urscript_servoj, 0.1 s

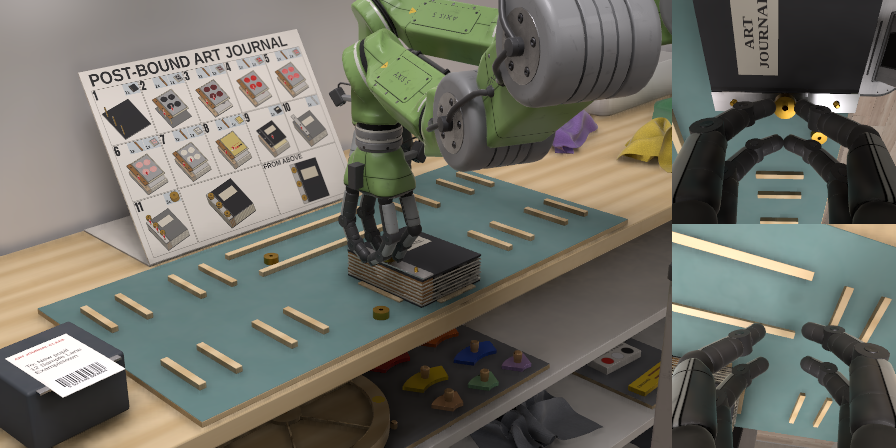R joints -11 5 55 33 142 114 -133, 560 -108 85, 0 0 -100, 27 -96 0, 32, tips 18 -24 147, 18 24 146, -18 24 146, -18 -24 147. L joints -23 -39 80 52 38 -114 61, 394 62 69, 0 0 -100, -100 0 0, 16, tips 18 16 146, 18 -15 146, -18 -8 143, -18 7 143. Torso joints 768. Base. Camera -495 939 626, 69 -62 -38, -67 -74 -2
servoj([-0.1849, 0.0907, 0.9632, 0.5778, 2.4847, 1.9936, -2.3178]) # right
rq_move(191) # right
set_thumb([0.018, -0.024, 0.147]) # right
set_index([0.018, 0.024, 0.146]) # right
set_middle([-0.018, 0.024, 0.146]) # right
set_ring([-0.018, -0.024, 0.147]) # right
servoj([-0.4088, -0.6741, 1.3935, 0.9084, 0.6555, -1.9877, 1.0604]) # left
rq_move(223) # left
set_thumb([0.018, 0.016, 0.146]) # left
set_index([0.018, -0.015, 0.146]) # left
set_middle([-0.018, -0.008, 0.143]) # left
set_ring([-0.018, 0.007, 0.143]) # left
set_torso([0.768])
set_base([0.000, 0.000, 0.0000])

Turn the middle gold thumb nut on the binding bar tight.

set_thumb([0.019, -0.024, 0.147]) # right
servoj([-0.4037, -0.6063, 1.3286, 0.9282, 0.6764, -2.0249, 0.5683]) # left
rq_move(254) # left
set_thumb([0.018, 0.007, 0.142]) # left
set_index([0.018, -0.005, 0.142]) # left
set_middle([-0.018, -0.005, 0.142]) # left
set_ring([-0.018, 0.004, 0.142]) # left
set_base([0.000, 0.000, -0.0004])
